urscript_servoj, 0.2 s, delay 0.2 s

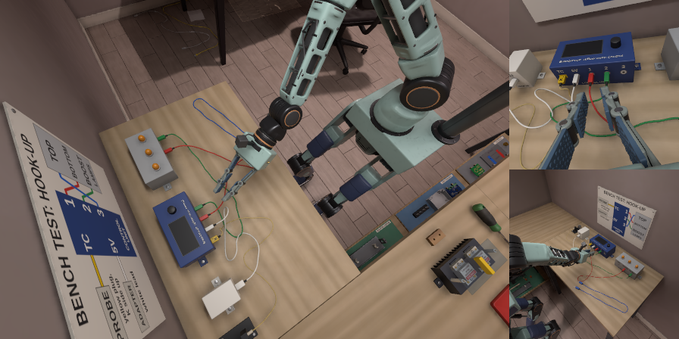R joints 61 46 47 125 -16 -21 148, 615 -81 98, 79 19 -59, 23 -97 0, 24. Torso joints 345. Camera 682 101 744, -26 -28 -93, -84 54 7
servoj([1.0570, 0.8091, 0.8290, 2.1770, -0.2746, -0.3690, 2.5747])
rq_move(211)
set_torso([0.345])

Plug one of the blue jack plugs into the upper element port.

servoj([1.4669, 1.1771, 1.1804, 2.0296, -0.6805, 0.1669, 2.3981])
rq_move(205)
